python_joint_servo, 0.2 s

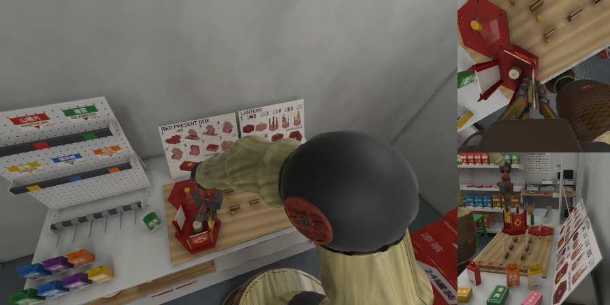R joints -31 -6 36 112 0 38 50, 383 215 202, -1 0 -100, -32 -95 0, 2. Torso joints 256. Camera 53 185 945, 66 -7 -75, -11 -99 0
arm.servo_j([-0.543, -0.104, 0.629, 1.956, 0.003, 0.663, 0.866])
arm.gripper.move(0.002)
torso.move(0.256)

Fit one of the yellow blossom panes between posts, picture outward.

arm.servo_j([-0.544, -0.063, 0.674, 1.953, 0.004, 0.573, 0.866])
arm.gripper.move(0.000)
